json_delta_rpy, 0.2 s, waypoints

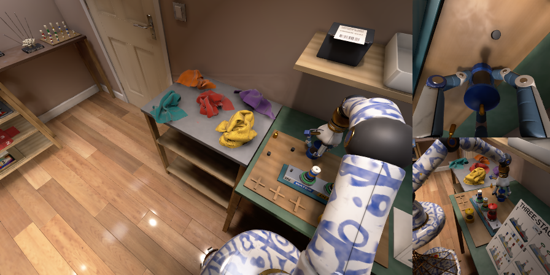R 630 25 50, 1 1 -100, 100 5 1, 43, tips 0 -28 146, 26 15 146, -26 15 146. Base. Camera 5 192 682, 53 34 -78, 54 -84 0

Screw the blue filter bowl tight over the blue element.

{"arm": {"position": {"x": -16.0, "y": 0.1, "z": 11.8}, "rotation": {"roll": -0.8, "pitch": -2.7, "yaw": 7.5}, "grip": 0.20, "thumb": {"thumb_x": 0.0, "thumb_y": 11.0, "thumb_z": -3.9}, "index": {"index_x": -14.4, "index_y": -8.4, "index_z": -5.7}, "middle": {"middle_x": 14.1, "middle_y": -8.5, "middle_z": -5.6}}, "base": {"forward": 0.1, "left": 0.0, "turn_left": 0.0}}
